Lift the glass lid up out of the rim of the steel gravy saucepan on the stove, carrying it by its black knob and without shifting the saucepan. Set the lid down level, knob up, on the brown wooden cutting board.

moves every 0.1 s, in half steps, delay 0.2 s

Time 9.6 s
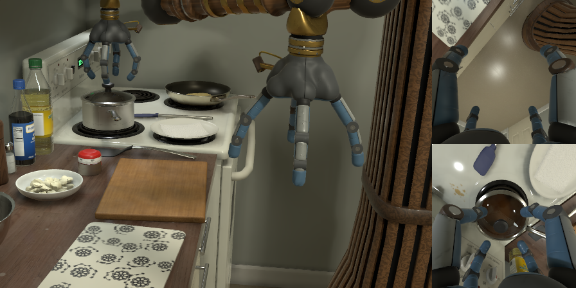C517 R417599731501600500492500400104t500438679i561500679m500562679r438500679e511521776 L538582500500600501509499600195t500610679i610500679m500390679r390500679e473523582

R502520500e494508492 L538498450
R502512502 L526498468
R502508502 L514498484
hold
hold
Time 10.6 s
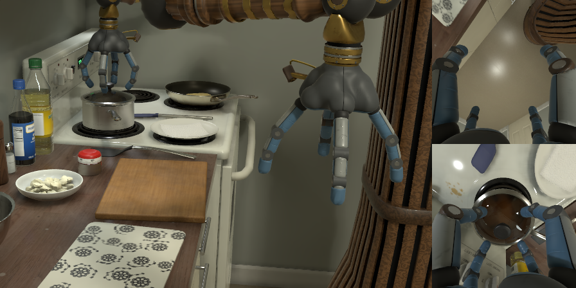C517 R416606732500600500492500400104t500438679i562500679m500562679r438500679e511524775 L548582485500600500508500600195t500610679i610500679m500390679r390500679e476522557

hold
hold
Rt500501500m500499500r501500500
R502504500t500506500i494500500m500494500r506500500
R502508500t500512500i489500500m500488500r512500500
Rt500512500i488500500m500488500r512500500
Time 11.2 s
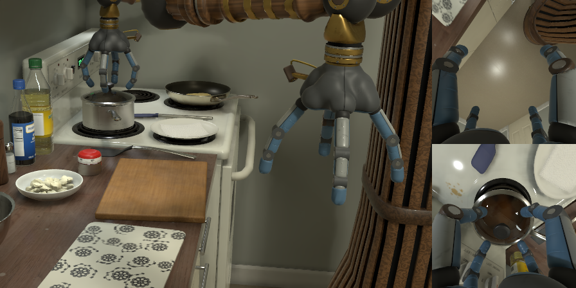C517 R416605731500600500492500400104t500438679i562500679m500562679r438500679e511524776 L548582485500600500508500600195t500610679i610500679m500390679r390500679e476522556

Rt500512500i488500500m500488500r512500500
Rt500512500i488500500m500488500r512500500
Rt500512500i488500500m500488500r512500500
Rt500512500i488500500m500487500r513500500
Rt500512500i488500500m500487500r513500500
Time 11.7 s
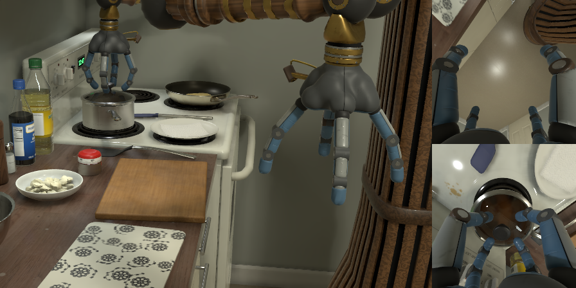C517 R416607731500600500492500400070t500456679i545500679m500545679r455500679e511525775 L548582485500600500508500600195t500610679i610500679m500390679r390500679e476522556

Rt500512500i488500500m500487500r513500500
Rt500505500i488500500m500489500r502500500
Rt500501500i494500500r499500499
Rt500502499m500498499r502500498
Rt500511495i490500494m500487493r518500493
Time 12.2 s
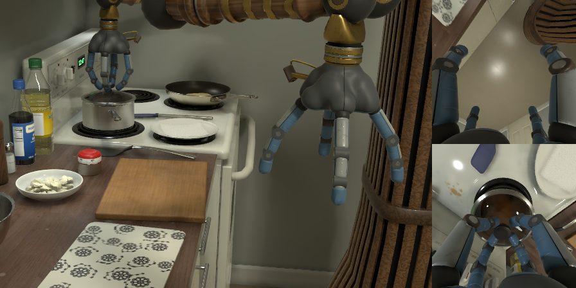C517 R416607732500600500492500400035t500473680i527500679m500527680r468500681e511525775 L548582485500600500508500600195t500610679i610500679m500390679r390500679e476522556

Rt500517492i481500489m500478488r528500488
R504492500t500519491i479500488m500475486r529500486
R504484500t500520490i478500487m499472484r531499484
R504472500t500521488i475499484m499469481r533499482
R504460500t500522487i473499483m498468480r534498480
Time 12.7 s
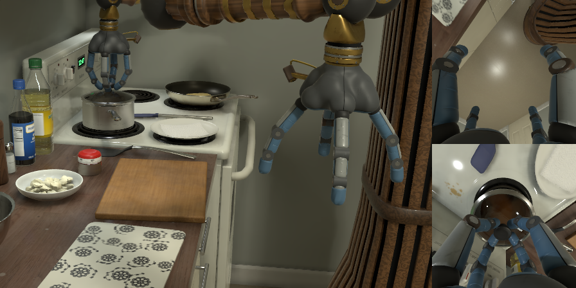C517 R416607732500600500492500400031t500474679i522500677m501525679r470501679e511525775 L548582485500600500508500600195t500610679i610500679m500390679r390500679e476522556

R502452500
R502446500i474500484r534498481e492474494
R502456502e492476494
R502470502e494486494
R504486500e494492494
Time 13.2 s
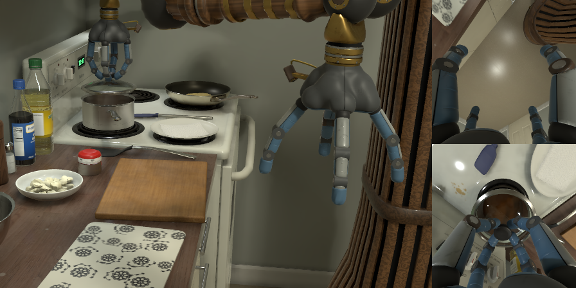C517 R416597731500600500492500400030t500475679i522500677m501525679r471501679e511520776 L548582485500600500508500600195t500610679i610500679m500390679r390500679e476522556

R502490500m496469480e492494492
hold
hold
hold
hold
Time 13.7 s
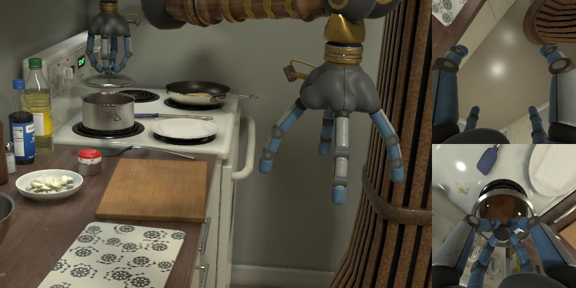C517 R416593732500600500492500400030t500475679i522500677m501524679r471501679e511517776 L548582485500600500508500600195t500610679i610500679m500390679r390500679e476522556

R512498496
R522498488
R536496478
R548496466
R562496454
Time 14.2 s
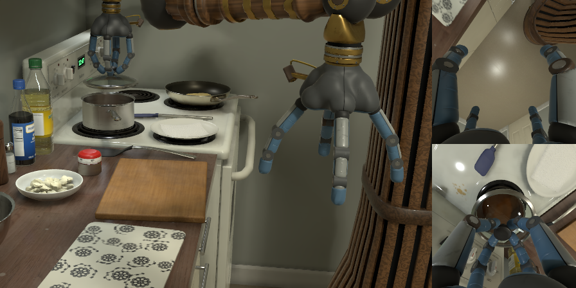C517 R419593730500600500492500400030t500475679i522500677m501524679r471501679e512518777 L548582485500600500508500600195t500610679i610500679m500390679r390500679e476522556

R574496444e514502514
R580498433e508500508
R580498427e504500504
R578500422i475499485m496469480r534497480e496504496
R575500418e490508490
